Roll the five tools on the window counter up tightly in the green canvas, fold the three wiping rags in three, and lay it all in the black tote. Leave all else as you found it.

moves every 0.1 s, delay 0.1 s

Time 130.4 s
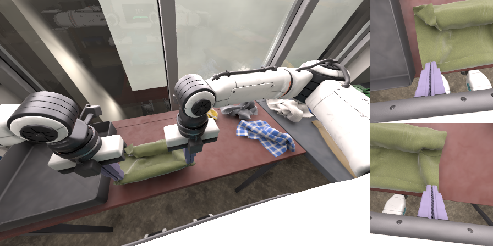C548 R505603293499600500597501523002e578540314 L450603280500600500597500524002e379534254 E486549

R504520486497500499500 L504520486497500499500
R502519489496500499500 L502519489496500499500
R502518492 L502517492497500499500
R501511496498500500500 L501511496498500499500
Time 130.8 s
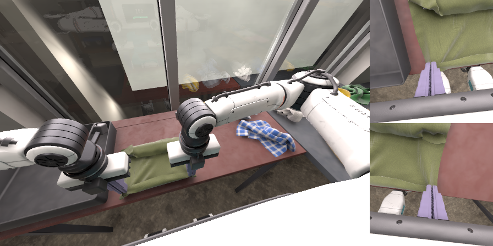C548 R507612286501600496597500523002e578546313 L452612273501600497597500524002e379539253 E486549

L500504499499500500500
hold
hold
hold
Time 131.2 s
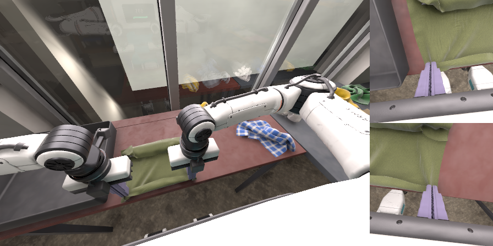C548 R507615285500600494597501523002e578548313 L452615272501600495597500524002e379540253 E486549

hold
R500494501502500500500 L500494501501500500500
R500489503503500500500 L499488502503500501500
R499485505503500501500 L498485504503500501500
R498482507503500501500 L498483506503500501500
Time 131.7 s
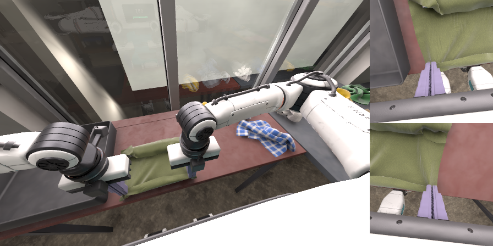C548 R507612286500600497597500523002e578546313 L452611273501600498597500524002e379539253 E486549

R497478510 L498478511
R496474513 L497474514
R496472519 L495472518
R495472522 L494472521
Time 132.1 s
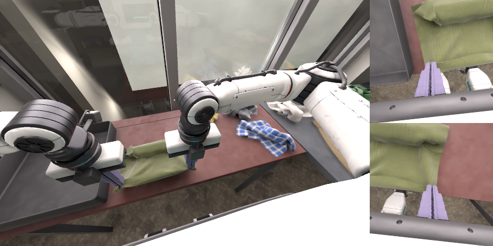C548 R506601291499600499597501523002e578541314 L450601278500600500597500524002e379534253 E486549

R494474525e498483501 L494474525
R493478527e497484501 L493477527e503492504
R492483530 L492483530e505492506
R492488532 L492488532e506491507
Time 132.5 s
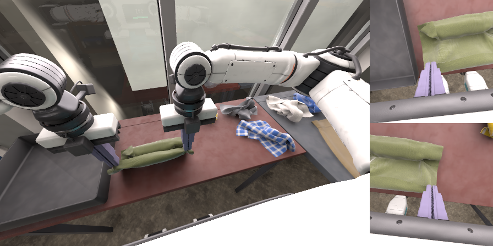C548 R503590303500600499597501523002e577534314 L447590289500600499597500524002e381529255 E486549

R491493534 L491493534
R491499535 L491499535
R491500536 L491500536
R491502535 L491501536
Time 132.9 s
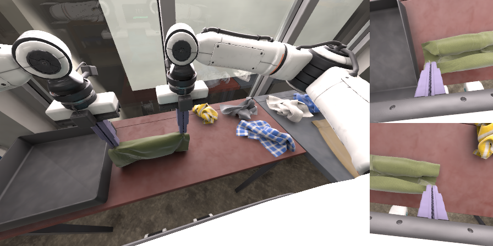C548 R499588318500600499597501523002e574532314 L444588305500600499597500524002e384527259 E486549

R491506534 L491505535
R492511533 L491511533
R492516531 L492517531
R492520528 L493521528
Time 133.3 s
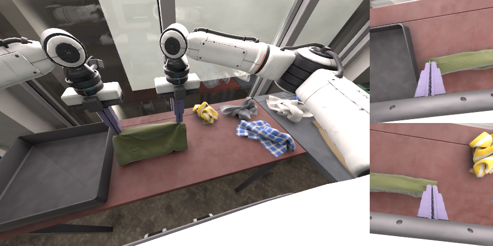C548 R496591333500600499597501523002e569534315 L440591320500600499597500524002e389529264 E486549

R494522525 L493522525
R495522522 L495522522e508506507
R495522519 L495522518
R496522515 L496522515
